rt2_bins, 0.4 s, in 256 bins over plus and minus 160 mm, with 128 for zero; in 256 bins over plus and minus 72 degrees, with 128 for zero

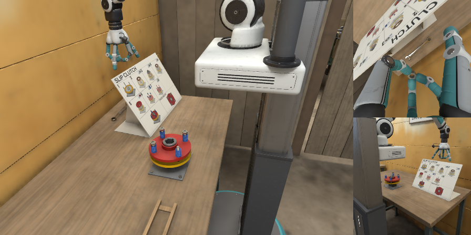R 612 -130 278, 0 0 -100, 100 -8 0, 15, tips 0 -16 132, 98 -32 141, 9 13 132, -9 13 132, -98 -31 141. Base. Camera 18 811 591, 28 -81 -51, -95 -30 -4

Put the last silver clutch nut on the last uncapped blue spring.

0 84 185 143 127 127 132 237 128 128 128 128 128 128 128 128 128 128 128 128 128 128 128 128 128 128
